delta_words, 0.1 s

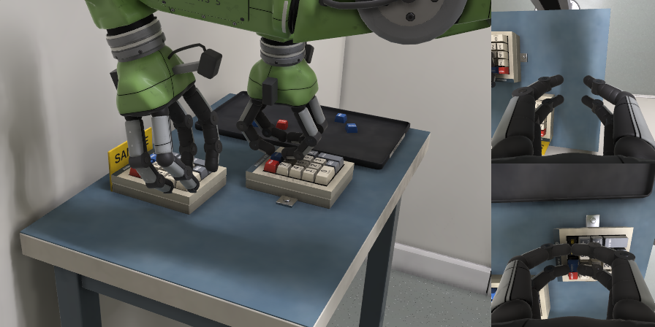R 65 410 874, 6 99 13, 90 0 -44, 0, tips 18 -10 128, 18 5 127, -18 13 130, -18 -13 131. L -59 350 685, 32 95 -4, -42 11 -90, 30, tips 18 23 146, 18 -23 147, -18 -23 147, -18 23 147. Base. Camera 452, 1 44 90, 100 -2 0

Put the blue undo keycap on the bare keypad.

R down 1 open 5t500496501i500506502m500498498r500501498 L right 0 close 1t500500500i500500500m500500500r500500500 B500500500
